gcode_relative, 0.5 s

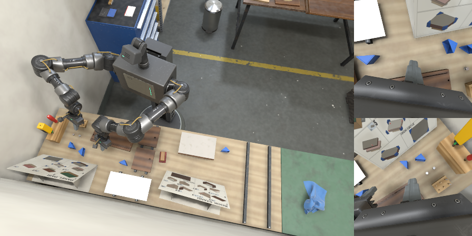R 529 -290 224, 42 -7 -91, -16 -99 0, 0. L 561 -98 117, 42 -7 -91, -17 -99 0, 0. Base. Camera 678 515 1518, -36 -16 -92, -44 90 1

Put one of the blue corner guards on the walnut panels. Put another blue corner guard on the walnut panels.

T1 G91 G1 X-1.1 Y-1.1 Z-0.1 A0.0 B0.0 C0.0 S0.1
T2 G91 G1 X0.0 Y-1.6 Z-0.5 A0.0 B0.0 C0.0 S0.2
M100 (base) 0.0 0.0 3.7
